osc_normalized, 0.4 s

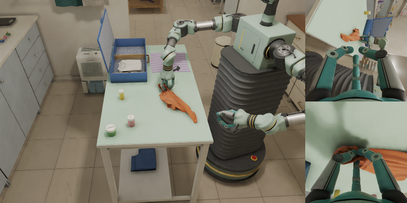R 550 -120 863, 0 0 -100, 17 99 0, 5, tips 0 -6 148, 10 7 148, -12 8 149. L 424 319 983, 50 -78 -37, 60 0 80, 16, tips 0 16 147, 14 -8 147, -13 -8 146. Base. Camera 1008 1060 1855, -22 -72 -66, -96 30 -1

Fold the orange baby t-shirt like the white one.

[-0.014, 0.044, 0.226, -0.002, 0.004, 0.054, 0.80, 0.000, 0.039, -0.029, -0.045, -0.027, -0.042, 0.046, -0.028, -0.041, 0.000, 0.000, 0.000, 0.000, 0.000, 0.000, 0.78, 0.000, 0.000, 0.000, 0.000, 0.000, 0.000, 0.000, 0.000, 0.000, 0.000, 0.000, 0.000]
